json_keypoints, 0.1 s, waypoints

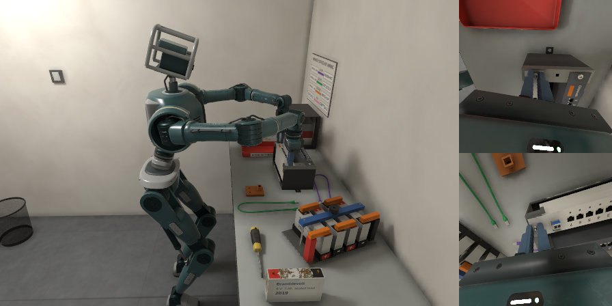R 540 -132 139, 0 0 -100, 5 100 0, 9. L 538 105 139, -1 1 -100, 98 -19 -1, 9. Base. Camera 250 -1205 712, 2 90 -44, 100 -2 0
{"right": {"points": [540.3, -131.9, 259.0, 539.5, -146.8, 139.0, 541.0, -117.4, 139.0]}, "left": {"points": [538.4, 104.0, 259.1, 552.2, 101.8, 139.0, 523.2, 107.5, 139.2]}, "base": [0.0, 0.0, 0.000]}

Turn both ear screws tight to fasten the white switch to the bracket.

{"right": {"points": [540.6, -130.6, 257.0, 535.2, -139.2, 137.0, 545.8, -122.3, 137.0]}, "left": {"points": [539.0, 103.8, 259.1, 545.5, 98.0, 139.0, 530.0, 110.7, 139.2]}, "base": [-0.1, 0.0, 0.000]}
